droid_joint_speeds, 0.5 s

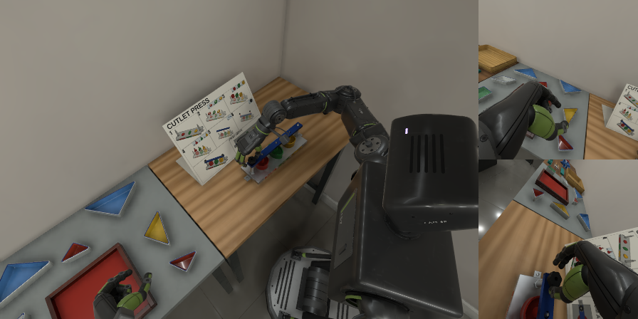R joints 47 71 -44 120 82 -62 -3, 428 -250 117, 2 0 -100, 71 71 1, 40, tips 9 16 124, 23 70 125, 6 71 125, -10 40 66, -21 39 59. L joints 74 72 -50 105 95 -56 60, 523 253 323, 14 -75 -65, -98 -18 -1, 18, tips 15 -24 124, 15 -70 126, 7 -44 74, -10 -40 66, -21 -39 59. Torso joints 454. Base. Camera 245 258 886, 24 -53 -81, -94 -32 -6

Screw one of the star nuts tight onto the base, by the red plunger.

[-0.07, 0.12, 0.03, 0.09, 0.12, 0.06, -0.14, 0.69, -0.001, 0.002, 0.000, 0.000, 0.000, 0.000, 0.000, 0.000, 0.000, 0.000, 0.000, 0.000, 0.000, 0.000, 0.000, 0.00, 0.00, 0.00, 0.00, -0.01, 0.00, 0.00, 0.82, 0.000, 0.000, 0.000, 0.000, 0.000, 0.000, 0.000, 0.000, 0.000, 0.000, 0.000, 0.000, 0.000, 0.000, 0.000, 0.000, 0.000, 0.001, 0.002]
